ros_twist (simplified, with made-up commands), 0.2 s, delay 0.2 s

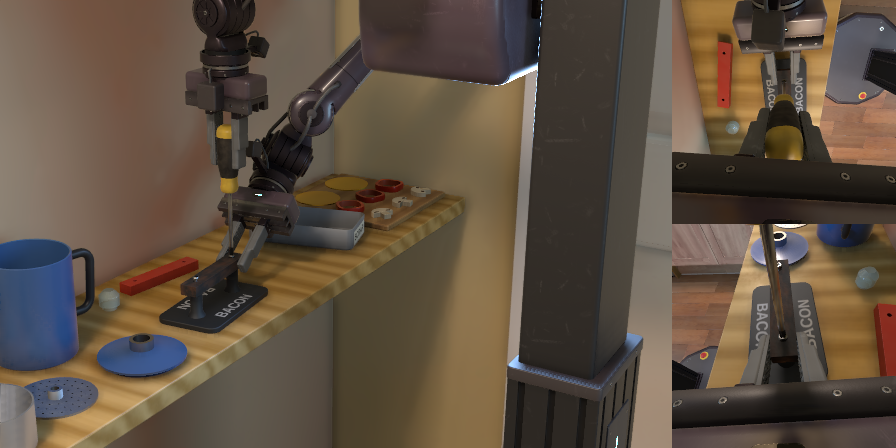R 431 -59 903, -9 83 -56, 99 11 0, 25. L 431 -50 1062, 0 0 -100, -100 3 0, 28. Base. Camera -477 1169 1500, 48 -81 -33, -86 -52 1

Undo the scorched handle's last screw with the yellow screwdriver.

right_twist: {linear: {x: 0.000, y: 0.000, z: 0.000}, angular: {x: 0.00, y: 0.00, z: 0.00}}
right_gripper: {position: 0.000}
left_twist: {linear: {x: -0.005, y: -0.004, z: -0.001}, angular: {x: 0.01, y: 0.00, z: 1.92}}
left_gripper: {position: 0.000}
cmd_vel: {linear: {x: 0.000, y: 0.000}, angular: {z: 0.00}}
